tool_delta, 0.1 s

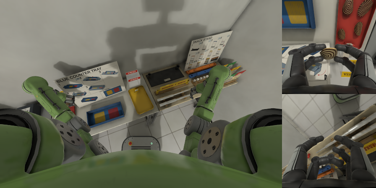R 399 657 331, -1 100 0, -96 0 26, 26, tips 18 -21 146, 18 22 146, -18 17 145, -18 22 97. L -511 668 271, 2 100 0, -95 2 -31, 19, tips 18 21 129, 18 -15 128, -18 -22 131, -18 21 130. Base. Head 0 62. Camera 817, 0 88 47, 100 0 0

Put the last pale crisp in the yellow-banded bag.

R500500500500500500501t500500500i500499501m501499499r500500500 L480565493498500500499t500500500i500500500m500507497r500495498 B500500500
